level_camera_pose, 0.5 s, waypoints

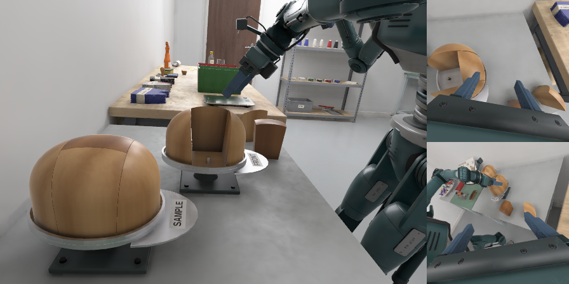R 325 -48 1010, -48 56 -67, -61 34 72, 110. L 60 121 728, -53 82 22, 39 0 92, 75. Base. Camera 326, 2 34 94, 100 -7 0
R581488503452556433439534572110 L515530432447582522539500592075 B500500500

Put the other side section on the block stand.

R581488502 L516532442458581540569500572078
